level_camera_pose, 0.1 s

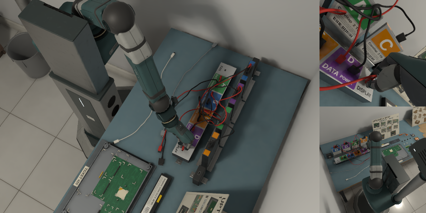R -5 1376 506, -7 98 -20, 78 -7 -62, 0, tips 12 39 125, 16 56 126, 7 45 63. Base. Camera 1431, -7 89 45, 100 7 0
R499844377493598480578493438000t500500500i500500500m500500500 B500500500

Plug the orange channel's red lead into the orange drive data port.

R499845377493598480578493438000t504513496i502488495
